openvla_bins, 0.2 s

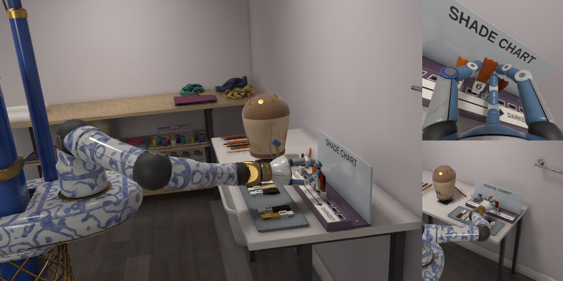R 327 86 1230, 99 -7 12, 13 30 -95, 21, tips 0 -29 148, 11 8 148, -10 8 147. Camera 578, -8 -95 -29

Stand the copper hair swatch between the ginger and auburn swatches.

129 128 128 128 128 128 11 128 128 128 128 128 128 128 128 128
